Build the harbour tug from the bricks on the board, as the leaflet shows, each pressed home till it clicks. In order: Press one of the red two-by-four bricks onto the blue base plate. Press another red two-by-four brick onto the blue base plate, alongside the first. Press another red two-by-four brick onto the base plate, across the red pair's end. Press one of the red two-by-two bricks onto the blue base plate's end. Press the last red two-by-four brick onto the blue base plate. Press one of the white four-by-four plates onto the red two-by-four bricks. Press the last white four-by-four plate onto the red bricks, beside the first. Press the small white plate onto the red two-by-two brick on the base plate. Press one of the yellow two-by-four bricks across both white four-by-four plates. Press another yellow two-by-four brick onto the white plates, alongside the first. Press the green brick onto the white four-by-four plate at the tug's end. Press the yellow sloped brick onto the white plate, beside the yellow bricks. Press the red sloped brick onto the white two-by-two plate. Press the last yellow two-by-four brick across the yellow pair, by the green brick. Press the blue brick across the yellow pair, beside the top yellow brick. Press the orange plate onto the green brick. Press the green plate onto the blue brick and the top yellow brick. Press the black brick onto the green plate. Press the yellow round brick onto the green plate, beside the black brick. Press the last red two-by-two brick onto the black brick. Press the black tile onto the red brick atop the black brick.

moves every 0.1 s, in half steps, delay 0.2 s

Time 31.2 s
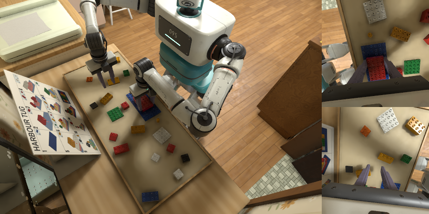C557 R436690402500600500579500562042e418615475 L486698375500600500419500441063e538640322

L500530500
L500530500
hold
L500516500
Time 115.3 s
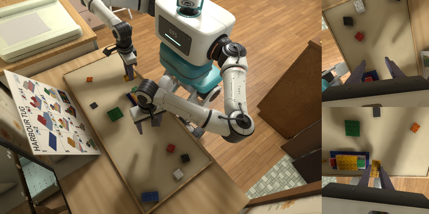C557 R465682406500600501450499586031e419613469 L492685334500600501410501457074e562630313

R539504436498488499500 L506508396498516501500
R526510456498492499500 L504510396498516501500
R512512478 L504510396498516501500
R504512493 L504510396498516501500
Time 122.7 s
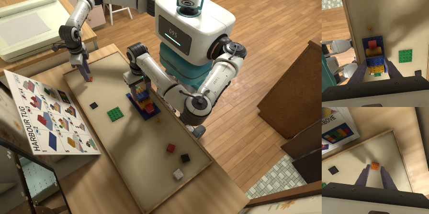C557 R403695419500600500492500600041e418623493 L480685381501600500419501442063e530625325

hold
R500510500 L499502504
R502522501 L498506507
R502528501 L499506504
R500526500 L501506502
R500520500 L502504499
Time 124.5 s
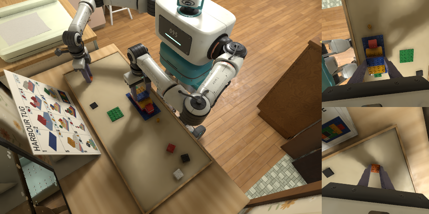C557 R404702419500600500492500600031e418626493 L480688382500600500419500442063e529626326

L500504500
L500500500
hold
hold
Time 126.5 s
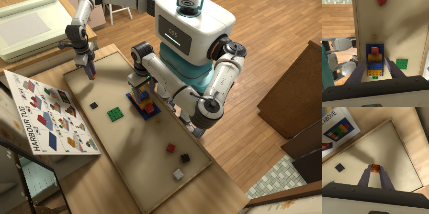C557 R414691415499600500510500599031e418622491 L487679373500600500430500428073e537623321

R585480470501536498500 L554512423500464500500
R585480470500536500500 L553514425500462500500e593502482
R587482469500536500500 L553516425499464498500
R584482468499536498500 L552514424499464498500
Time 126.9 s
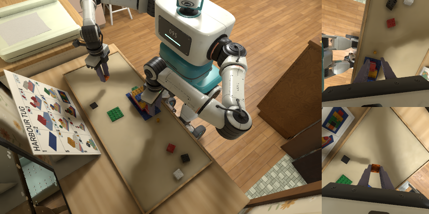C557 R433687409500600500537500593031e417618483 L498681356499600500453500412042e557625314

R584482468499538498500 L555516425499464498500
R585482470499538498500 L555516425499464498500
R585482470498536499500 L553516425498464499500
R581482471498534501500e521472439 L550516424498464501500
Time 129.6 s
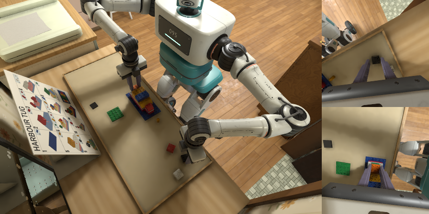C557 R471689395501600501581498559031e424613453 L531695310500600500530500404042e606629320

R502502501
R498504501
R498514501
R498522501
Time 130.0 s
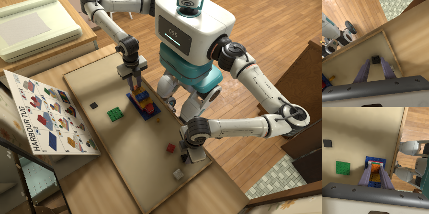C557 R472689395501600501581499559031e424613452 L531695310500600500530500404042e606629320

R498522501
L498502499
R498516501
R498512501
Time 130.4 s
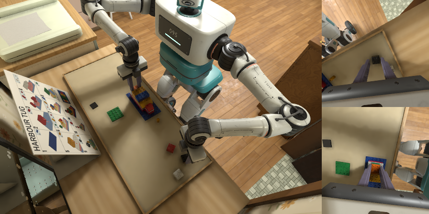C557 R472690395501600501581499559031e424614452 L531695310500600500530500404042e605629320

hold
hold
R498512501500500500510
hold
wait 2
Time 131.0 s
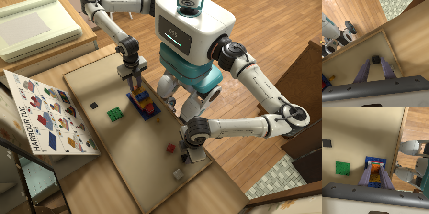C557 R472690395501600501581499559031e424614452 L531695310500600500530500404042e605629320

hold
hold
R500488500
R500470500499500502500
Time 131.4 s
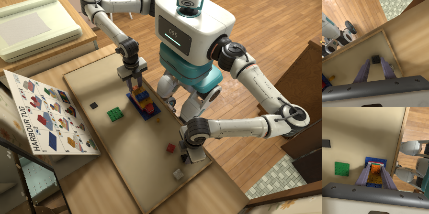C557 R471691395501600501581499559041e424614452 L531695310500600500530500404042e605629320

R497456497
R493452492
R483462478
R466476456
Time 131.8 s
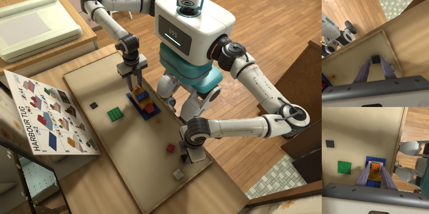C557 R471685395500600500581500559041e424611453 L531695310500600500530500404042e605629320

R452492437500502500533
R442502428e513504469
R440516426
R442530426498502501500
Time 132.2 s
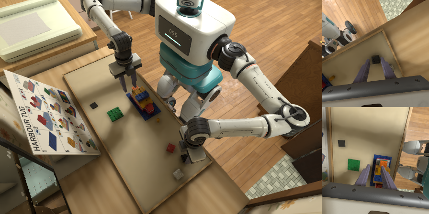C557 R463680384501600500581499558041e427610448 L531695310500600500530500404042e605629320

R449544434
R456552444499502502500
R469550459
R482542474
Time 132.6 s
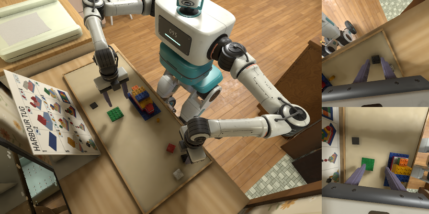C557 R451687369501600501582499557074e430616440 L531695310500600500530500404042e605629320

R490530486
R496516495
R500506500
hold
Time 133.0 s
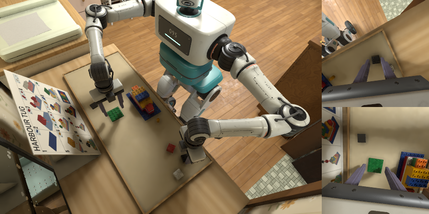C557 R447694364500600501582499557074e432620437 L531695310500600500530500404042e605629320

hold
hold
R500510500
R502522501
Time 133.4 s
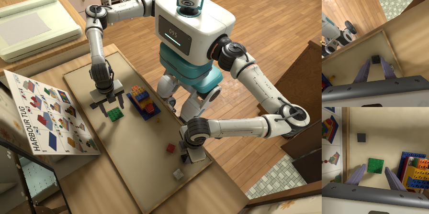C557 R447695364500600500582500557074e432620437 L531695310500600501530500404042e605629320

R502528501
R502526499
R500520500
R500514500
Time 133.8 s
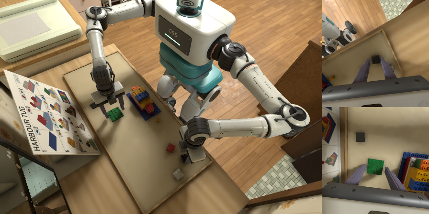C557 R448699364500600500582500557074e431622437 L531695310500600501530500404042e605629320

hold
R500502500
R500500500500500500460
R500500500500500500460
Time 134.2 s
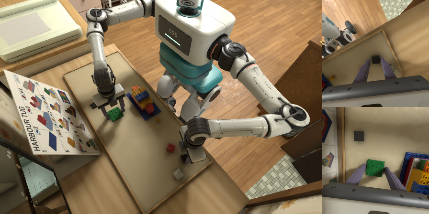C557 R448702364500600500582500557074e432624437 L531695310500600500530500404042e605629320

R500500500500500500460
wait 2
R500500500500500500490
R500498500500500500490
R500480500500500500490
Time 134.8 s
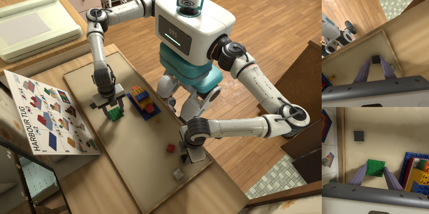C557 R448702364500600500582500557063e432624437 L531695310500600500530500404042e605629320

R502460501
R516446510
R530440522
R547438532
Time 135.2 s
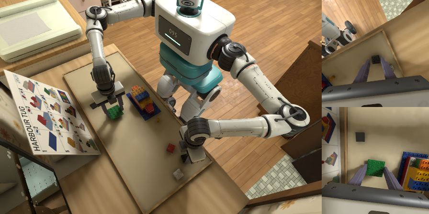C557 R448696365500600500582500557063e431622437 L531695310500600501530500404042e605629320

R560438540502498499500
R569448548
R574462551e499466517
R574478551501498498500
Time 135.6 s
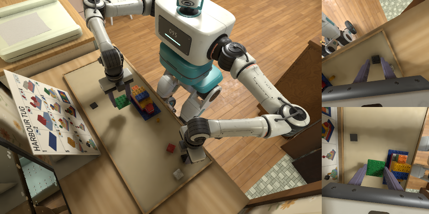C557 R459683372499600499582501557063e430614441 L531695310500600501530501404042e605629320

R571492547
R555504538
R540510528
R521512514
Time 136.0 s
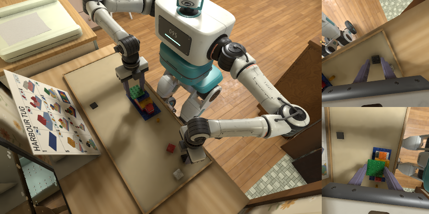C557 R475679383500600500581500558063e430608443 L531695310500600501530501404042e605630320

R507514504
R500512500
R499508498
R499506498
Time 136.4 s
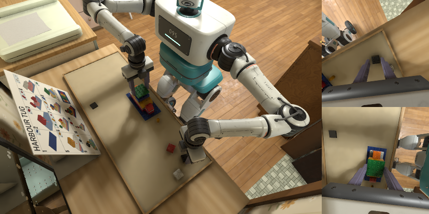C557 R479682386500600500581500558063e430609443 L531695310500600501530500404042e605630320

hold
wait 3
R500502500
R500504500500498500500
R500506500
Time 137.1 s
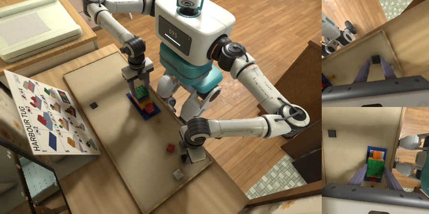C557 R479683385500600500581500558063e430609443 L531695310500600500530500404042e605630320

R500506500
R498502501
R499502502
R498502501
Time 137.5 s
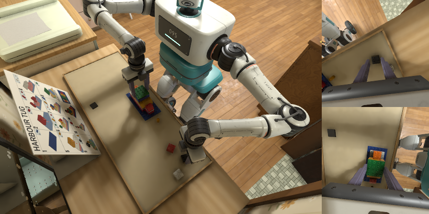C557 R479684385500600500581500559063e430610443 L531695310500600500530500404042e605630320

R499502498
hold
R502502499
hold
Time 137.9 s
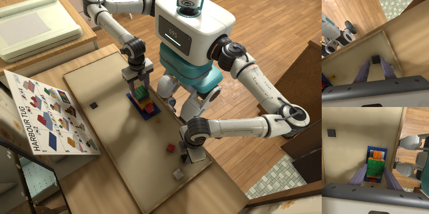C557 R478684385500600500581500559063e430610443 L531695310500600500530500404042e605630320

R500504500
R500508500
R500510500
R500508500
R500506500500500500500
R500504500
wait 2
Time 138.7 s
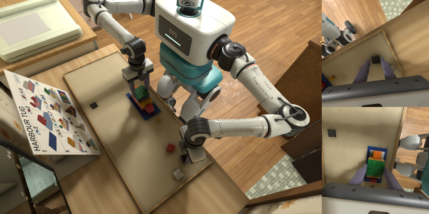C557 R478684385500600500581500559063e430610442 L531695310500600500530500404042e605630320

R500504500500500500510 L501508498
R500504500500500500509 L501516498
L501520498
L499518498
L500514500
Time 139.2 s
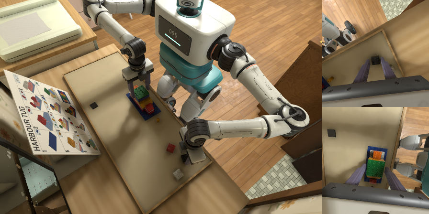C557 R478684385500600500581500559073e430610442 L531698309500600501529501404042e606630320

L500510500
L500506500
hold
hold
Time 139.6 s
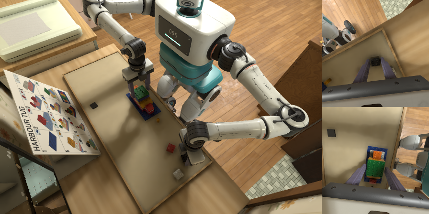C557 R479684385500600500581500559072e430610442 L531700309500600501530500404042e606630320

L500500500500500500460
L500500500500500500460
L500500500500500500460
L500500500500500500464
R500498500
R500488500
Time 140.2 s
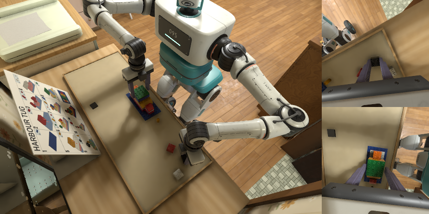C557 R478684385500600500581500559072e430610442 L531700309500600501530500404031e606630320

R500476500
R500480500
R500490500
hold
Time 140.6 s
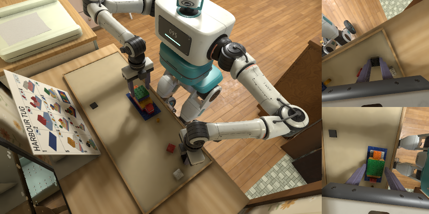C557 R478681385500600500581500559072e430608443 L531700309500600501530500404031e606630320

hold
R500500500500500500466
hold
R501500502
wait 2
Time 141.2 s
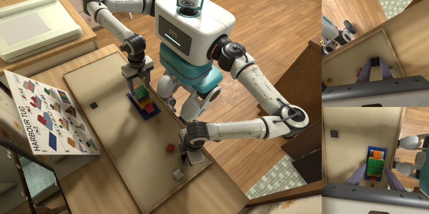C557 R478680385500600500581500559072e430608443 L531700309500600501530500404031e606630320

hold
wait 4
R500502500
R500506500
R500514500
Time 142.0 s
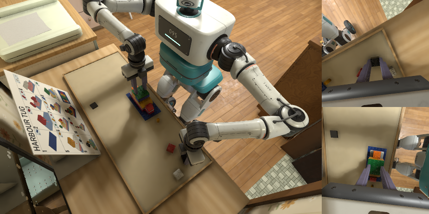C557 R478680385500600500581500559038e430608443 L531700309500600501530500404031e606630320

R500520500
R500526500
R500536500
R500544500
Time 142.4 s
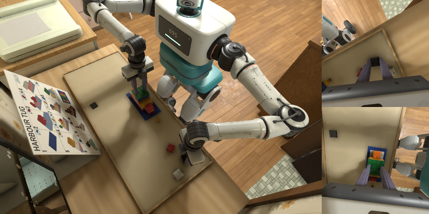C557 R479681385500600499581501559038e430609443 L531700309500600500530500404031e606630320

R500548500
R500546500
R500536500
R500522500
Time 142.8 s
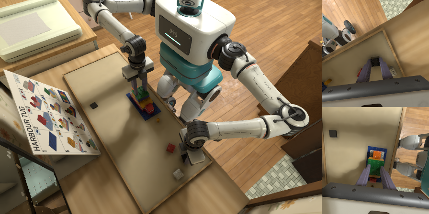C557 R479682385500600499581501559038e430610443 L532700309500600500529500404031e605630320

R500512500
R500504500
hold
hold
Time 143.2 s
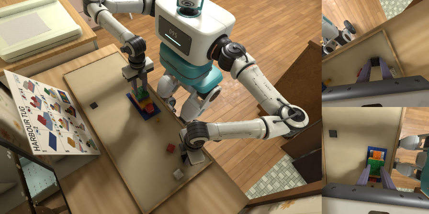C557 R479682385500600500581501559038e430609443 L531700309500600501529500404031e606631320

R491488499 L500480500
R476476497500498500500 L497460503
R445478492500496500500 L487456519500510500500
R416488486500496500504 L474462537499520498500
R399502483500496500500e481508533 L459470558499528498500e459488483
